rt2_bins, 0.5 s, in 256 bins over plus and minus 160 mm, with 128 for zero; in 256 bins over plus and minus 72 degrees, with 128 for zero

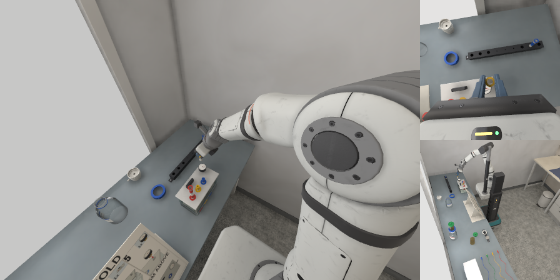R 321 459 233, 4 48 -88, 100 -6 1, 19. Base. Head 33 46. Camera -9 193 755, 59 37 -72, 54 -84 0

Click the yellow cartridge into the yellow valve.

0 54 88 134 128 128 134 255 128 128 128 128 128
